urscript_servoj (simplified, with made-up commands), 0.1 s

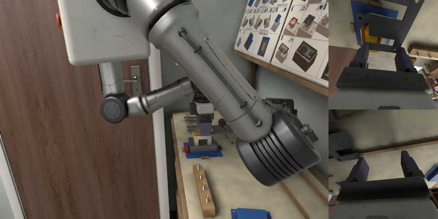R joints 29 32 -59 94 41 -85 68, 438 -176 50, 0 0 -100, -31 -95 0, 77. L joints -4 -6 -32 114 -8 -113 10, 311 29 113, 0 0 -100, -31 -95 0, 63. Torso joints 501. Base. Camera -71 -700 489, 29 89 -34, 94 -33 -5
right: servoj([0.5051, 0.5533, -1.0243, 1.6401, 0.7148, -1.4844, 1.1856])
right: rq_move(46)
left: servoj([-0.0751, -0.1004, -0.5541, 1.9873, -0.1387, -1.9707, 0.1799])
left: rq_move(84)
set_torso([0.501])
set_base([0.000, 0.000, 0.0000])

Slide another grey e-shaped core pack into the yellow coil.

left: servoj([-0.1530, -0.1139, -0.6310, 1.9978, -0.1953, -1.9308, 0.2310])
left: rq_move(110)
